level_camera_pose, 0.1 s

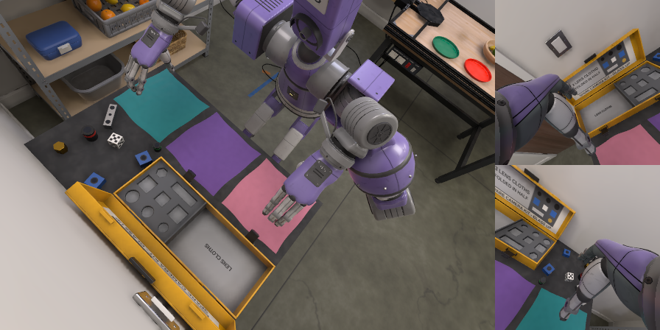R -133 589 506, -1 100 -1, -66 -1 -75, 96, tips 15 -12 123, 21 106 124, 4 106 125, -13 107 122. L 194 509 174, -1 100 -1, 66 1 75, 96, tips 15 12 123, 21 -106 124, 4 -106 125, -13 -107 122. Base. Camera 1663, 19 89 41, 98 -21 0
R467647377499600499434499425096t500500500i500500500m500500500r500500500 L549627294499600499566501575096t500500500i500500500m500500500r500500500 B500500500

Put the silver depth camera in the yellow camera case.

R466648376500600500434500425096 L548628293500600500566500575096 B542498500
